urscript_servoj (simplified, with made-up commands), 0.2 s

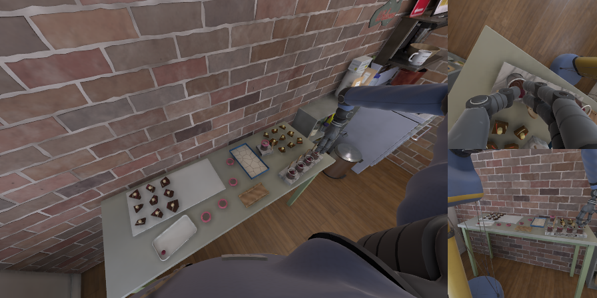R joints 92 64 -125 66 -69 25 -45, 659 -760 106, -18 19 -97, -71 65 26, 4, tips 0 -15 177, 15 10 178, -15 11 178. Torso joints 919. Base. Camera 133 -26 881, 64 -12 -76, -19 -98 -1
servoj([1.6056, 1.1166, -2.1900, 1.1495, -1.2028, 0.4426, -0.7851])
rq_move(249)
set_thumb([0.000, -0.015, 0.177])
set_index([0.015, 0.010, 0.178])
set_middle([-0.015, 0.011, 0.178])
set_torso([0.919])
set_base([0.000, 0.000, 0.0000])

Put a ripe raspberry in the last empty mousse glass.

rq_move(241)
set_thumb([0.000, -0.019, 0.177])
set_index([0.015, 0.013, 0.178])
set_middle([-0.015, 0.014, 0.178])
set_base([0.000, 0.000, 0.0001])
